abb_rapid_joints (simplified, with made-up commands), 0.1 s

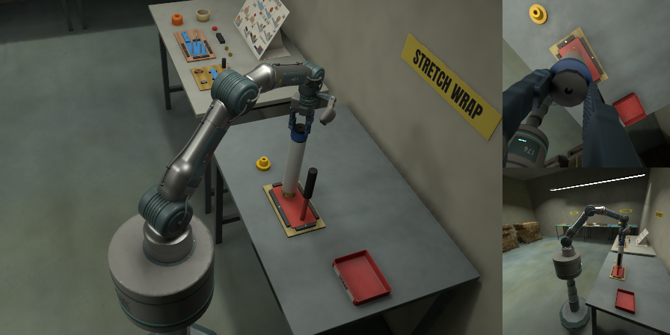R joints -7 37 75 -5 67 166, 677 64 411, 5 -8 -100, 40 -91 9, 47. Torso joints 478. Base. Camera -344 -797 1551, 46 52 -72, 79 -61 6
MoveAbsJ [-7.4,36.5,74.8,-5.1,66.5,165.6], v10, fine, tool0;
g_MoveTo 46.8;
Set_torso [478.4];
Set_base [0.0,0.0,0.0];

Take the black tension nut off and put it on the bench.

MoveAbsJ [-7.5,36.6,74.6,-4.8,66.1,159.3], v20, fine, tool0;
g_MoveTo 36.3;
Set_base [0.1,0.0,0.0];
